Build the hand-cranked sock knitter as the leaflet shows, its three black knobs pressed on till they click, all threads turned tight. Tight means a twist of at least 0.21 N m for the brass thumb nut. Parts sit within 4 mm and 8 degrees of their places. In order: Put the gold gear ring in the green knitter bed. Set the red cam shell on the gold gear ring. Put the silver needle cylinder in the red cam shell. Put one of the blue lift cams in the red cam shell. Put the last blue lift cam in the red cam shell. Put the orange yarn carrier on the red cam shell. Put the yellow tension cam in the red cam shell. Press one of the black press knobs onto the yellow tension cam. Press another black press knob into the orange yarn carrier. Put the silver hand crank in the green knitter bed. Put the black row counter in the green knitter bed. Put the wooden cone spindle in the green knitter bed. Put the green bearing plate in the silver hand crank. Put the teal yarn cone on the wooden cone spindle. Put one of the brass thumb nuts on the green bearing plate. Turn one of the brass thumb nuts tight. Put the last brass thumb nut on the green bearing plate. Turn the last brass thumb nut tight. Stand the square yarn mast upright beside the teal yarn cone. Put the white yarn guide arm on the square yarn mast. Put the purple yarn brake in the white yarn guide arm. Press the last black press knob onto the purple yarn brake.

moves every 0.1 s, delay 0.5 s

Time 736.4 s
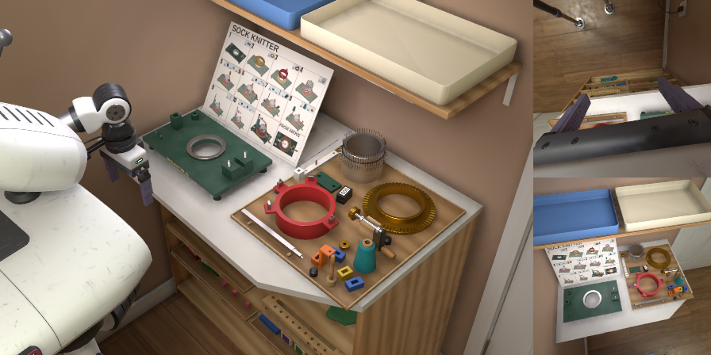C541 R420734506501600500427500568110e342699465

hold
B503502501
B512506505
B524511510
B536517515
B546522519
B553526521
B557528523
B558528524
B557528524
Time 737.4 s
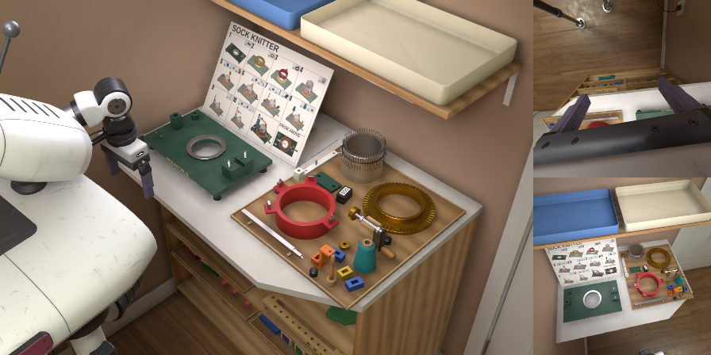C541 R419733513501600501425500566110e342699470

B553526522
B547523519
B538518516
B527513512
B515507507
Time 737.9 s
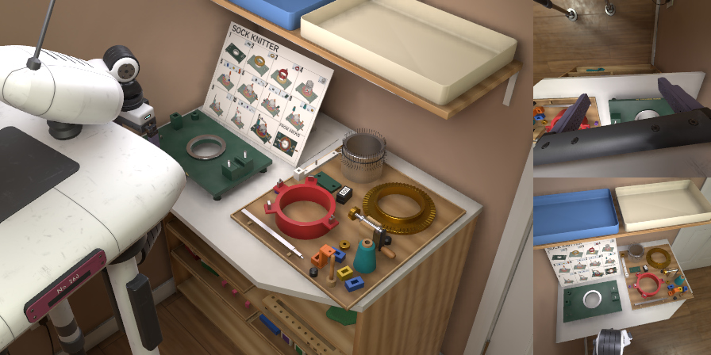C541 R417734547501600500420500560110e344699496

hold
hold
hold
hold
hold
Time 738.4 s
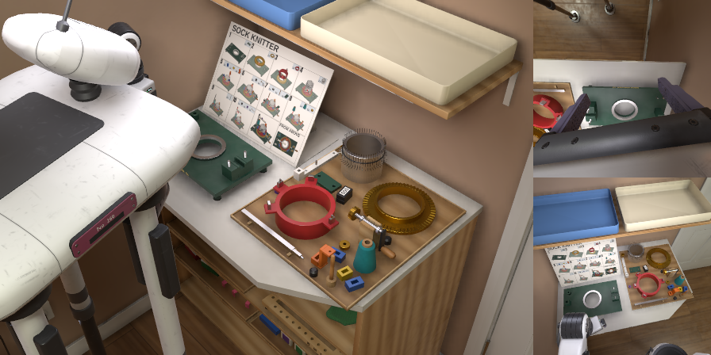C541 R414734572501600500417500555110e344699518

hold
R510503501500499500478
R522506502500498500500
R534509502500497500500
R542511502500496500500
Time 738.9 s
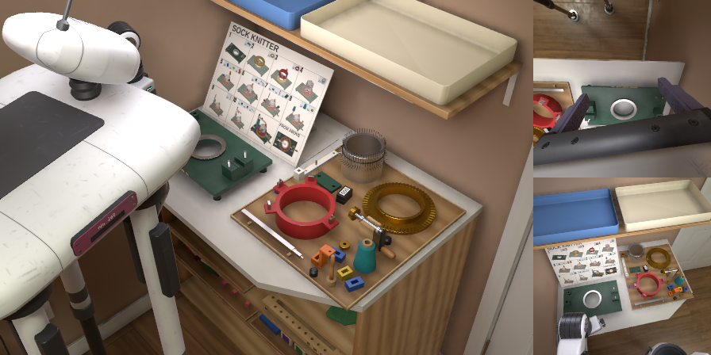C541 R414734572501600500417500555110e344699519

R548513501500496500500
R551514499500496500500e527495545
R553514498500496499500e531498546
R553514497500495499500e535502547
R552514495501495500500e539504546
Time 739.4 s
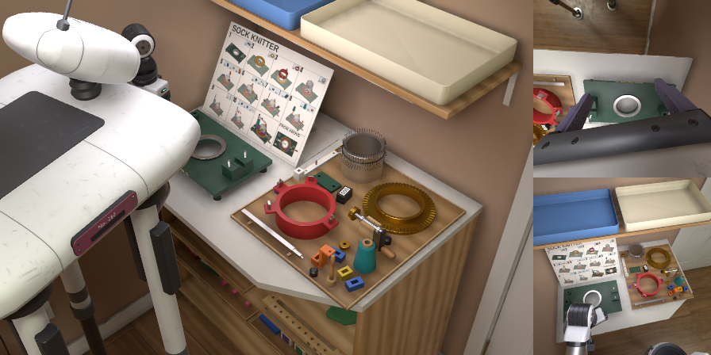C541 R424736573500600500415500552093e347696525

R552514495501495500500e542510547
R553514494500495499500e546511543
R553514493500496499500e548504536
R552514493500496499500e550499529
R552513493500495500500e553509530
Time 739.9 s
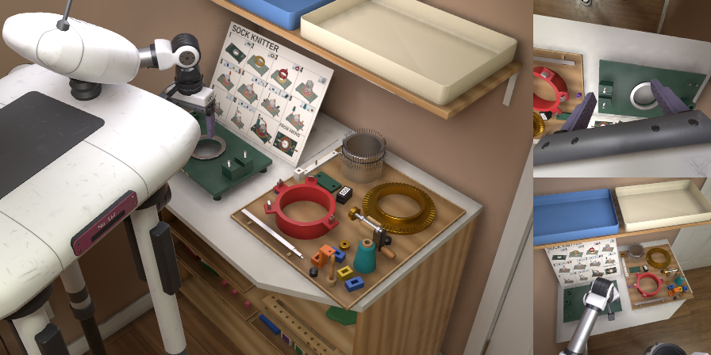C541 R451744573500600500411500545088e362693548

R552514492500495500500e554513527
R553515491500496499500
R552514490501496499500
R552513490501495499500
R552513491500495499500
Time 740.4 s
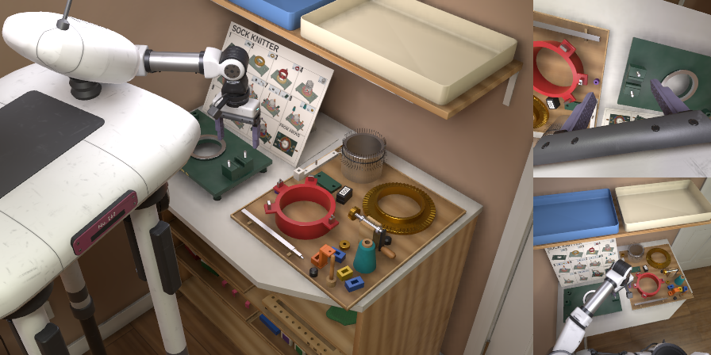C541 R479751570500600500407500537088e386695570

R552514490500495500500
R552514489500496500500
R552514489500496499500
R552514490500495499500
R552514490500495499500
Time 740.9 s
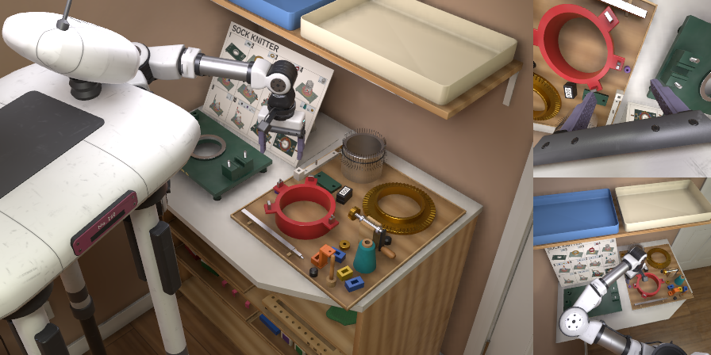C541 R507759565500600501404500529088e415698581

R552514489500496499500
R551513488500496499500
R552513488500495499500
R552514489500495500500
R551515489500495500500
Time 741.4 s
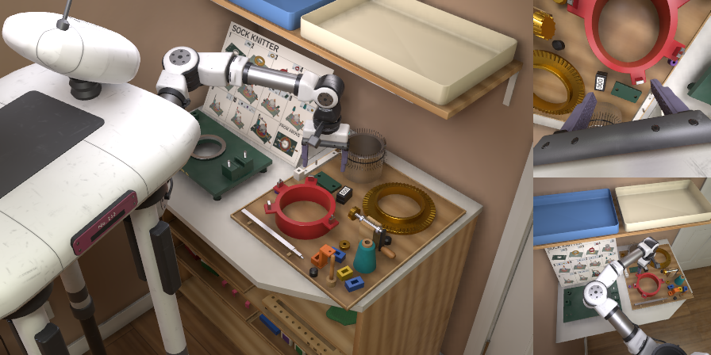C541 R535766560499600500402499520088e444702581

R549515489500496499500
R543516490500496499500
R535517492501497499500
R524517496501497499500
R514515499
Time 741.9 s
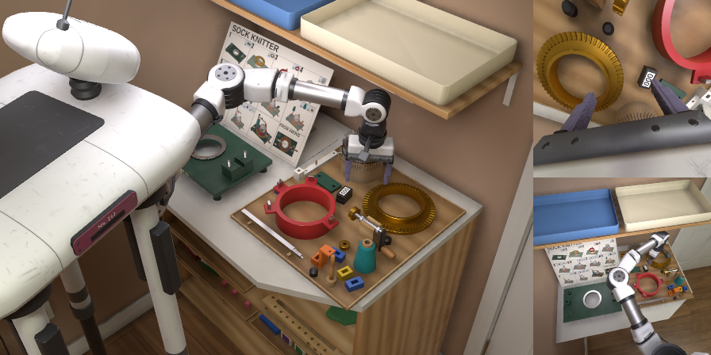C541 R562774555499600500401499512088e471709572

R506509500
hold
R500500501
hold
R500501501
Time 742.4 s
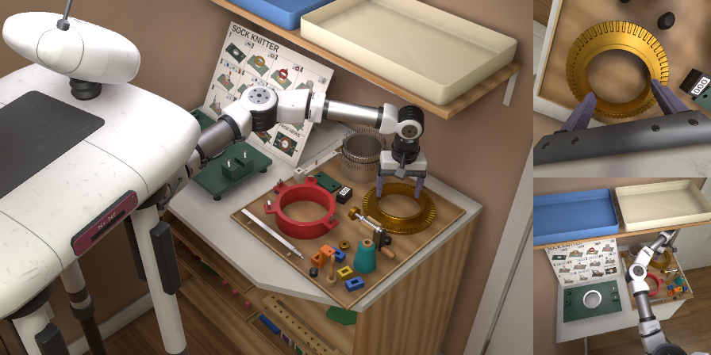C541 R581783551499600500400499505088e490717559

R500508499
R501514499499499500500
R501514498
R501510499
R500507499
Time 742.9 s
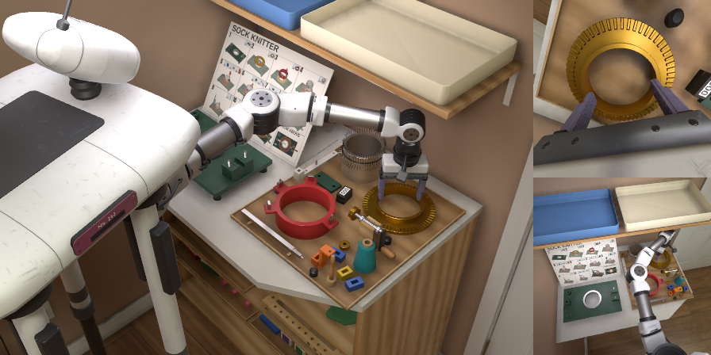C541 R582784551500600500400500505088e492718558

R500505500500500500514
hold
hold
hold
hold
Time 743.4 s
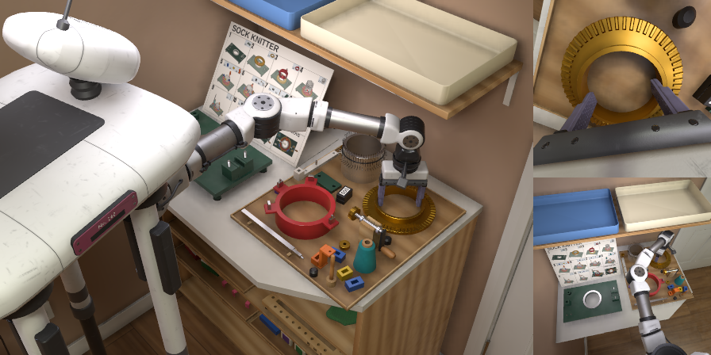C541 R582790550500600500400500505088e492721558

hold
hold
hold
hold
hold
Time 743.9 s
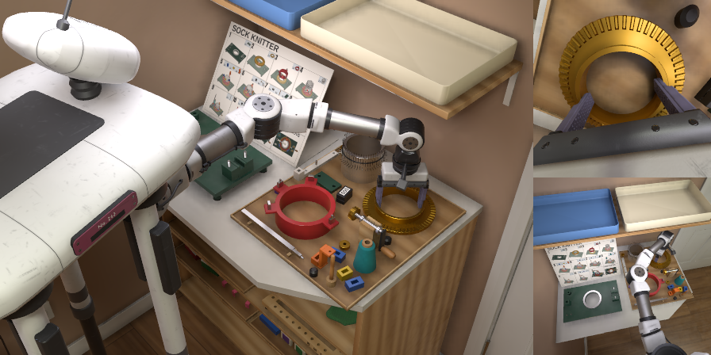C541 R582791550500600500400500505098e492722558

R500500499
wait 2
R500490499
R500479499
R500465500
R498458499
R489454496
R477455492
R463466490
R452479490
R445491494
R443495498
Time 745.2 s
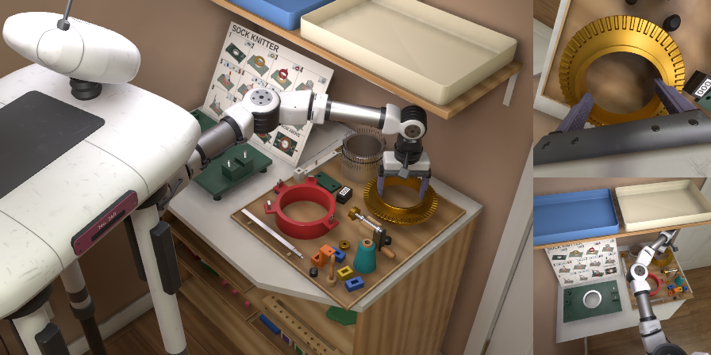C541 R582779550500600499400500505098e492716558

R443498504
R445498508e452488520
R445499513500500501500
R446498516
R447498519
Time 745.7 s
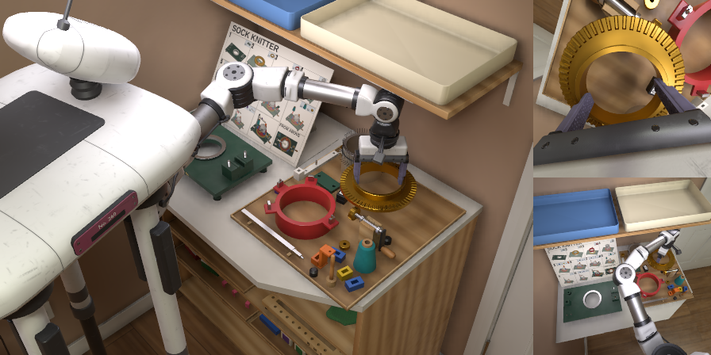C541 R562765545501600500400501505098e475705569

R448499522
R449499525
R450498527
R452498529500500500500
R453498531
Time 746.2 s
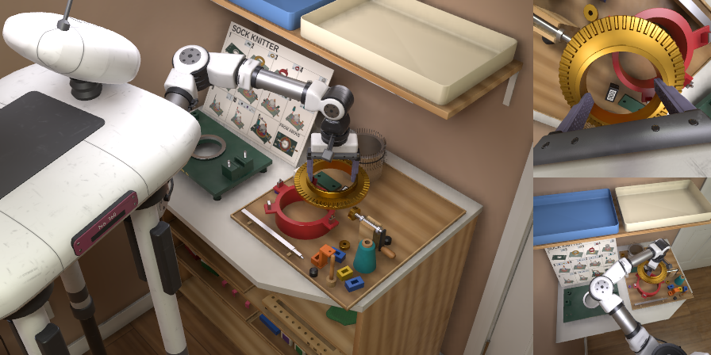C541 R533765549500600500400500505098e448700579

R454499532
R455498533
R457498534
R457498535
R458498536
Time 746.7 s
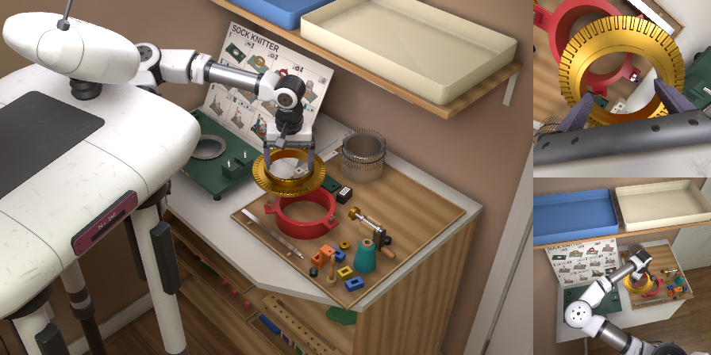C541 R507765561500600500400500505098e418700581

R459498537
R460498537
R460498537
R463500536
R466503534
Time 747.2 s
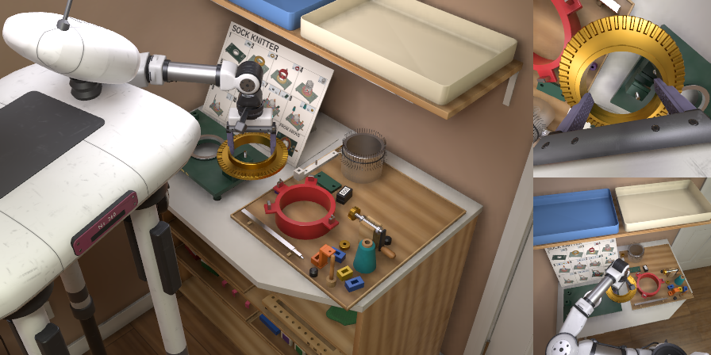C541 R483765579500600500400500505098e392703576

R472509529
R478515523
R486519515
R493519508
R498516503
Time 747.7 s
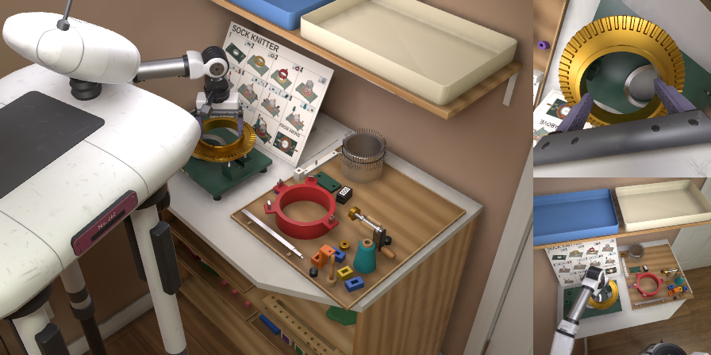C541 R461765598500600500400500505098e375707567

R500512500
R500506499
hold
R500497500
hold
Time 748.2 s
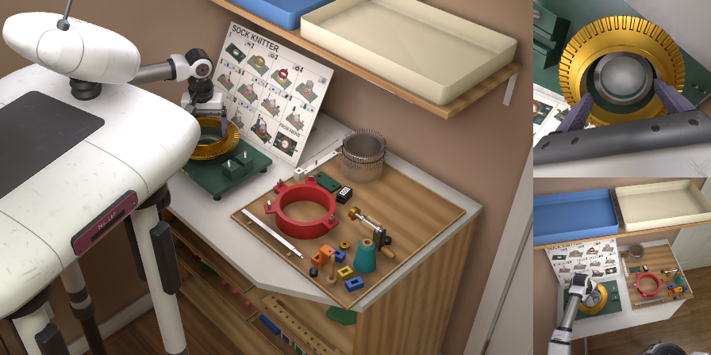C541 R450774608500600500400500505098e371713565

hold
R500501501
R499503501
R499505501
R500505500
R500505500
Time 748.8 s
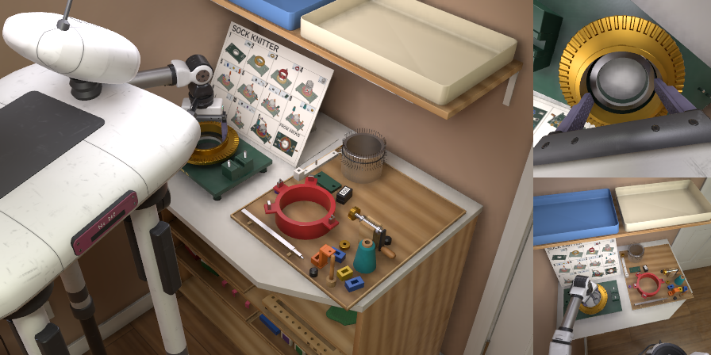C541 R450778608500600500400500505098e370715565

R500504499
R500502499
R500501500
R500500500
hold
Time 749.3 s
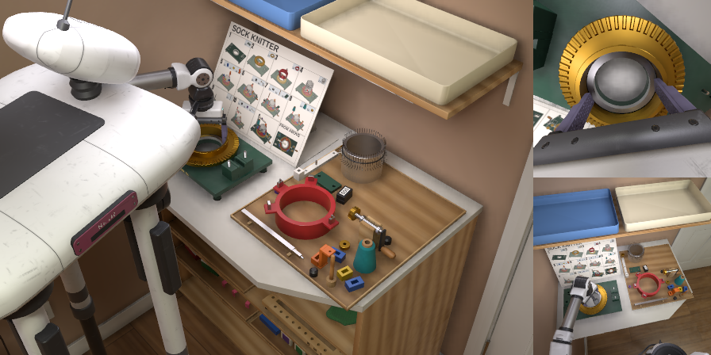C541 R450781609500600500400500505098e370716566

hold
R500499500500500500490
R500499500500500500490
R500499500500500500490
hold
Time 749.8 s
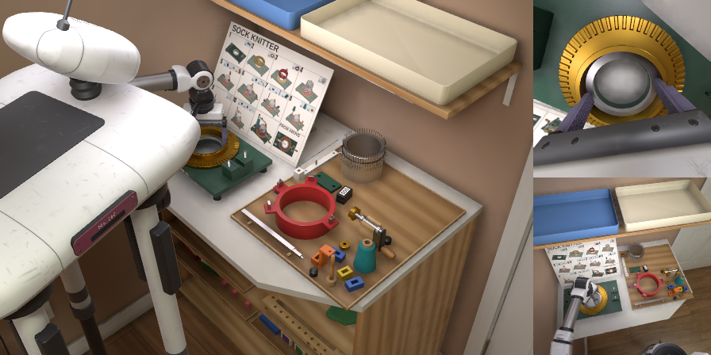C541 R450782609500600500400500505098e371717566

R500500500500500500503
hold
hold
hold
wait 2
R500496500
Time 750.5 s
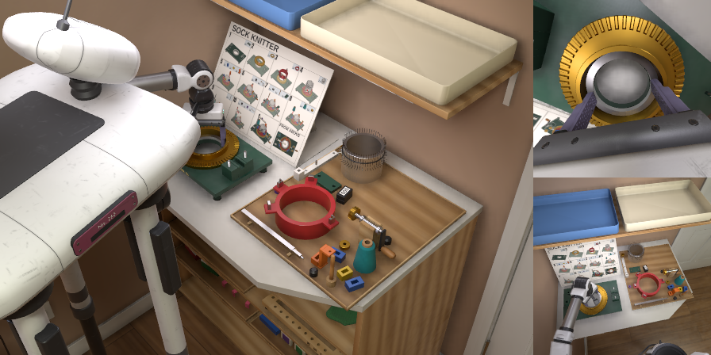C541 R450782609500600500400500505088e371717566

R500492500
R500489500
R500488500
R500487499
R502486497500501500500
R506484493500502500500
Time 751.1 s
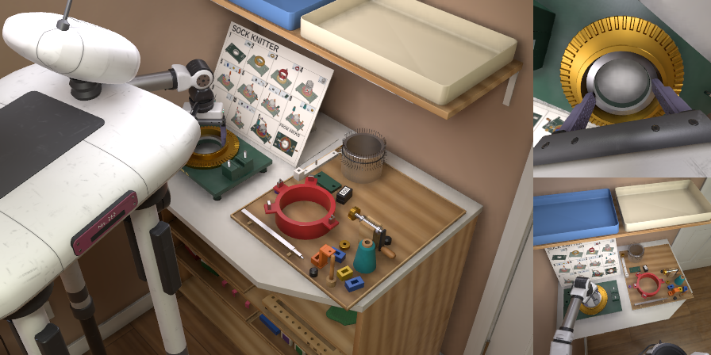C541 R450781609500600500400500505091e371717566

R511483487500503500460
R519485476500504500460
R527488467500505500460
R532494461500505500460
R534498459500505500460
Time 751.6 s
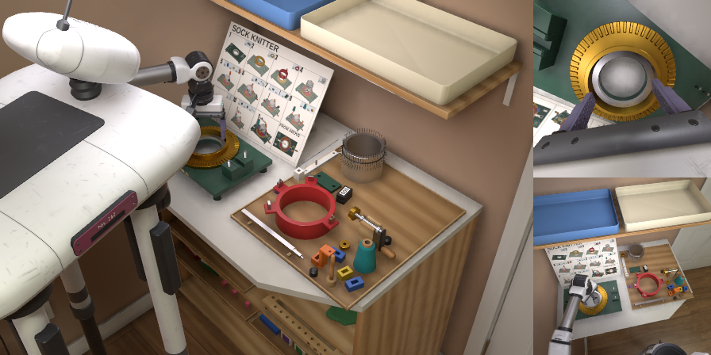C541 R451774608500600500400500506091e371713565

R534500458500505500468
R534500458500505500500
R534500458499505500500
R535500458499506500500
R535500459500506500500
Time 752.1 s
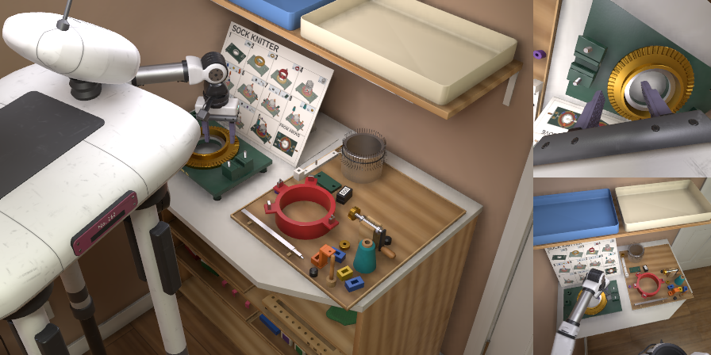C541 R464768593500600500401500514053e375709568

R535500459500505499500
R534503459500505499500
R532507461500505500500e545495509
R527513467499505500500
R521519475499504500500
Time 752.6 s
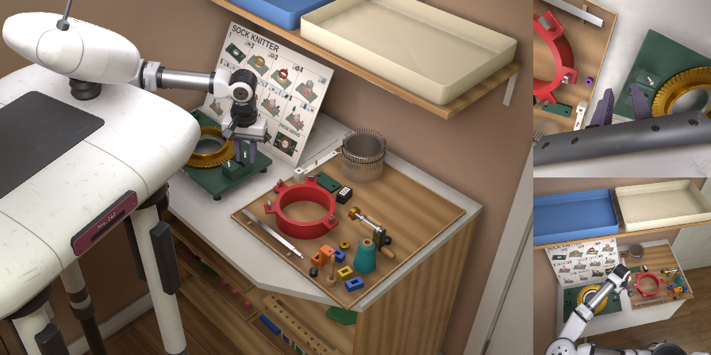C541 R483768571499600500403499523028e391706576

R512521485500503499500
R506519493500502499500
R502512498
hold
hold
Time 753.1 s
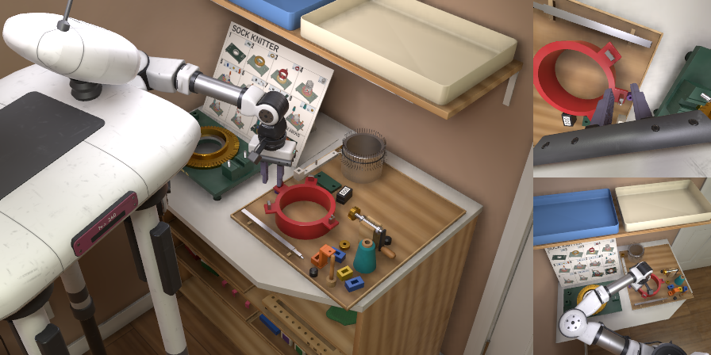C541 R499772552500600500405500532028e413704582

hold
R500512500
R500523500500501501500
R500523500
R500515500
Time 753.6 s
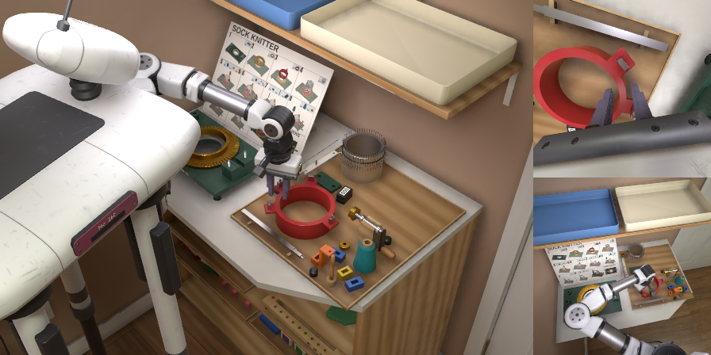C541 R502779549500600500406500534028e419707584

R500510500
R500507500
hold
R500501500
R500500500500500500472
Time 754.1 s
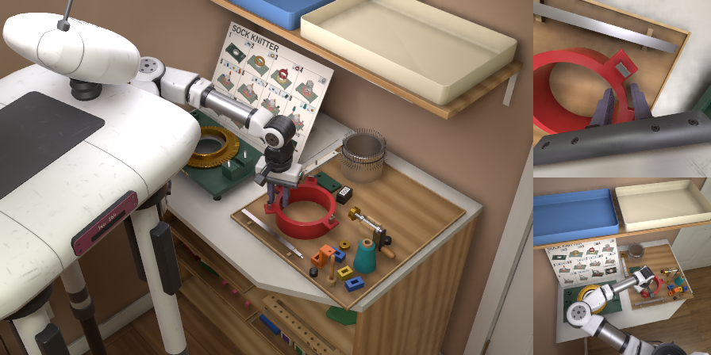C541 R502787549499600500406499535028e421711584

hold
hold
hold
hold
hold
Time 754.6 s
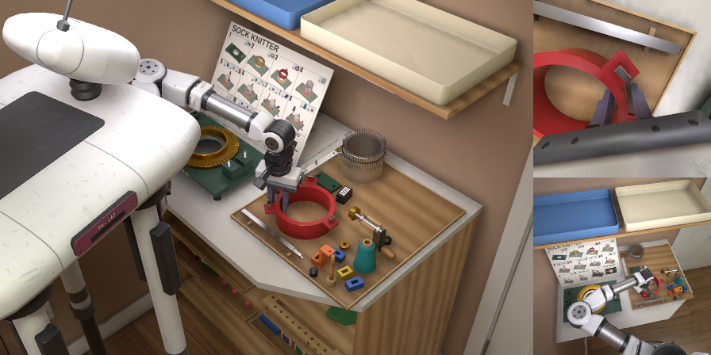C541 R502789549499600500406500535028e421712585

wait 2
R500491500500496500500
R500480500500493500500
R501467500500488499500
R499457501500483498500
R491454508500478498500
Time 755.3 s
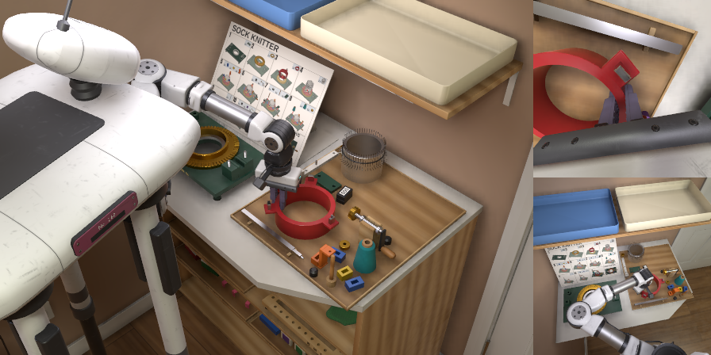C541 R502789549500600500406500535011e421712585

R481456515500475498500
R470467523500474498500
R463478528500474498500
R459487532500474499500
R458492533500474499500
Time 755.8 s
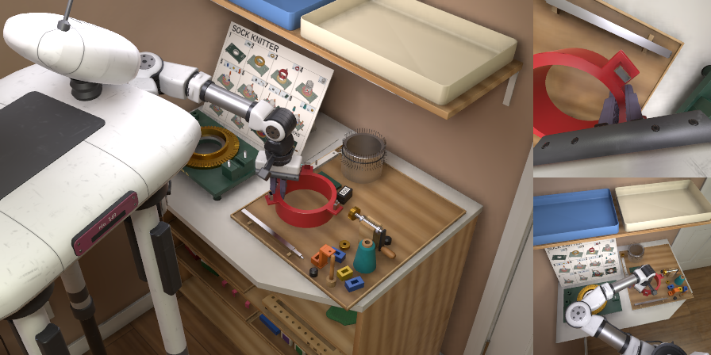C541 R502778549498600500402498518011e420705583

R458494533501474499500
R457494532501474498500
R458494533501474498500
R458494533501474499500
R460495531502475499500
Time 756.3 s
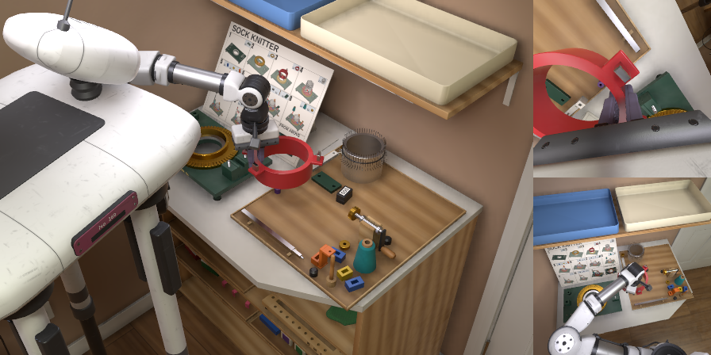C541 R485763561499600499404499471011e397697576

R463496529502477499500
R468500526502480499500
R473504522502483499500
R480509516502486499500
R487513511502488499500
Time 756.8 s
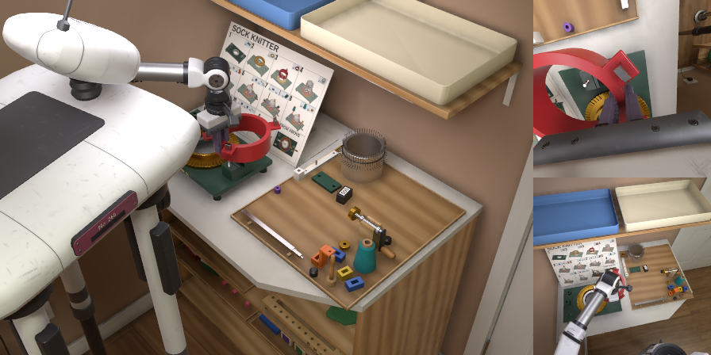C541 R462761578499600498429498430011e374697563

R494513505502493499500
R499510501
R501504500
hold
hold
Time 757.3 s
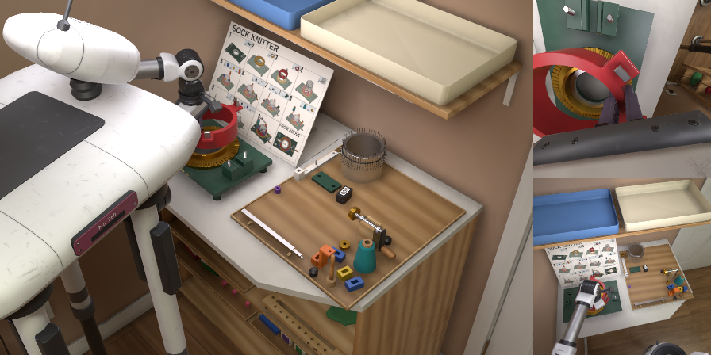C541 R446764590499600498458498409011e364698554

R500497500
R500498500503500499500
R499503501504500499500
R499508502505500498500
R499509501
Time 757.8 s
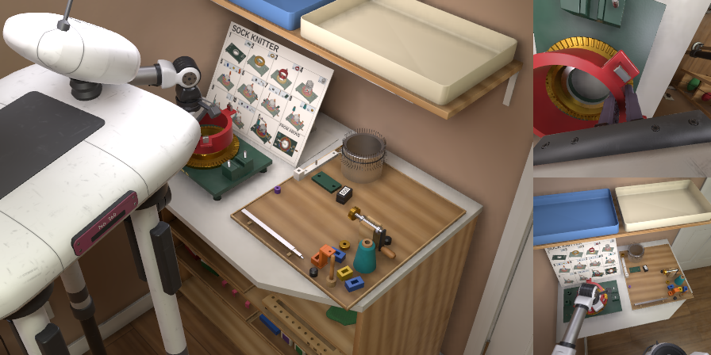C541 R444769591500600498464498407011e363701554

R500506500
R500503500
R500502501
R500500501503500499500
hold
hold
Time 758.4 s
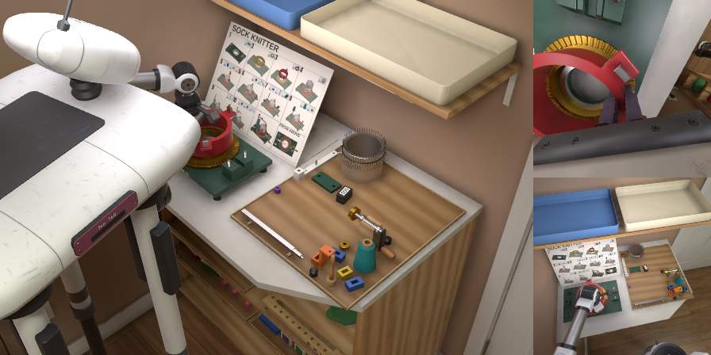C541 R444773591501600501464502407011e361702553

hold
R500501500
R500504500
R500505500
R500503501
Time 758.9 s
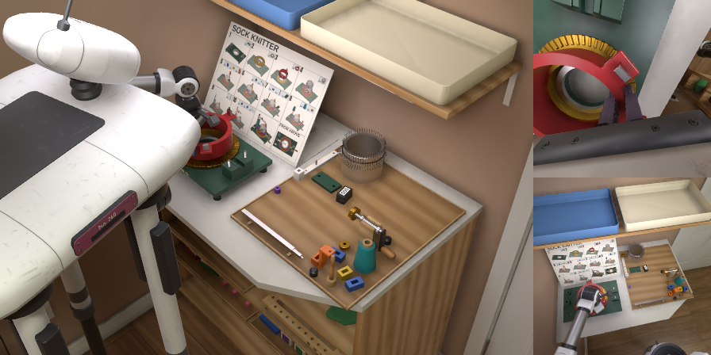C541 R444775591501600502464502407011e361703553

hold
hold
hold
hold
R500501500500500500510
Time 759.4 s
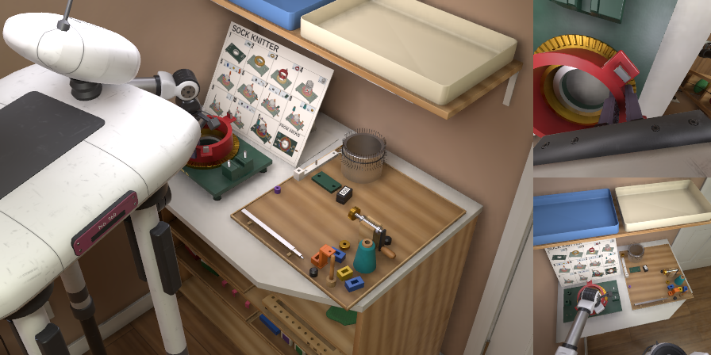C541 R444778591501600502464502407011e361704554

R500501500500500500508
hold
hold
hold
hold
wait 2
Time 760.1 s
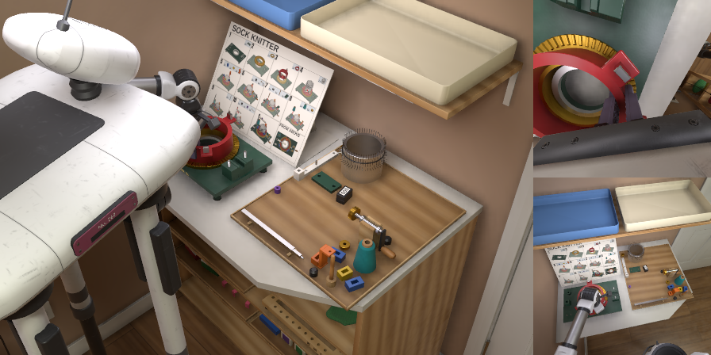C541 R444778591501600501464501407011e362705554

R500495500
R500491500
R500488501
R500488500
R500487500
R501486500
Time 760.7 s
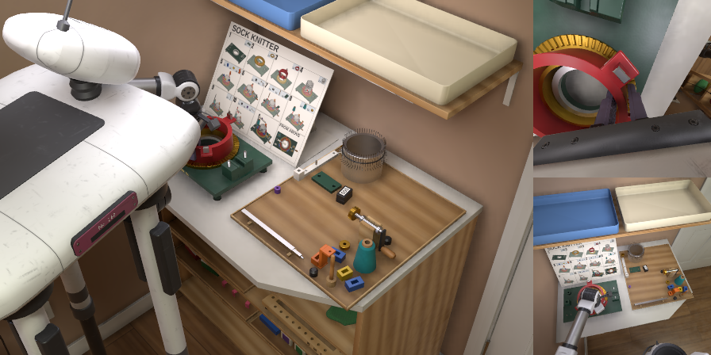C541 R444778591501600502464502407019e361705554

R502484500
R505483500500501500500
R512481500
R520480499500501500540
R533483499500502500540e523502523
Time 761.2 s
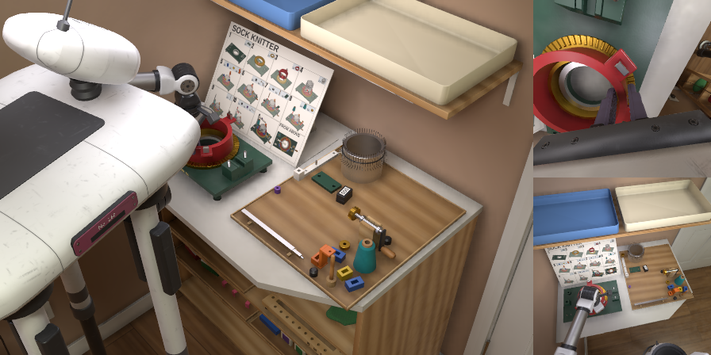C541 R444772591501600502464502407019e361702553

R545487499500503500540e533506532
R552494498500503500540e543503534
R555497498500502501529
R555499498500502500500
R555500498500503500500
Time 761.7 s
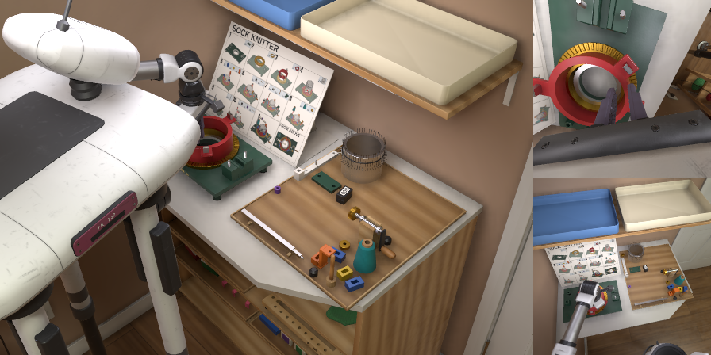C541 R448763591501600502463502407019e365698555

R555500498500503500500
R555501498500503500500
R555505498500502499500
R554509498500502499500
R554508498500503500500
